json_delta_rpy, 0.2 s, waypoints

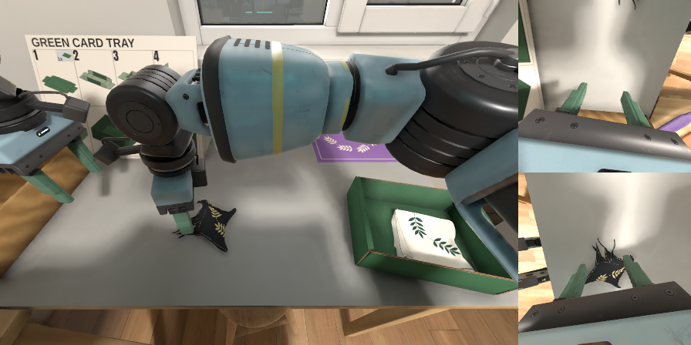R 448 135 839, -2 9 -100, 97 24 0, 65. L 480 326 887, 0 -2 -100, -99 12 0, 62. Base. Head 0 46. Camera 241 -2 1153, 70 0 -72, 0 -100 0

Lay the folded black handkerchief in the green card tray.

{"right": {"position": {"x": -3.0, "y": 22.1, "z": -10.0}, "rotation": {"roll": -0.5, "pitch": 0.0, "yaw": 1.0}}, "left": {"position": {"x": -3.0, "y": 11.0, "z": 2.0}, "rotation": {"roll": 0.2, "pitch": 0.0, "yaw": 1.2}}}
